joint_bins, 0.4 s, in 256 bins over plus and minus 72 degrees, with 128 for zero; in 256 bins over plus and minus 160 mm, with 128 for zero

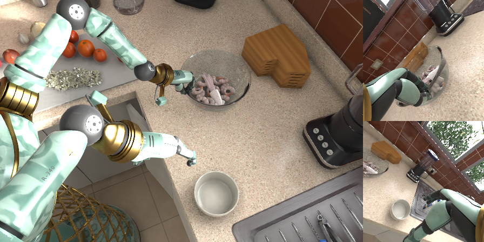R joints 153 4 62 89 -61 -67 73, 393 18 326, 0 0 -100, 100 0 0, 81, tips 13 -10 103, 18 89 104, 3 90 105. L joints 128 48 13 104 36 35 -66, 468 340 81, 13 6 -99, -91 -39 -14, 0, tips 13 -33 104, 18 -43 105, 3 -45 104. Torso joints 737. Camera 416 -180 835, 3 48 -88, 100 -8 0

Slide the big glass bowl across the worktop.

128 128 128 128 128 128 128 255 128 128 128 128 128 128 128 128 128 132 132 127 138 123 135 131 0 128 128 128 128 128 128 128 128 129 128
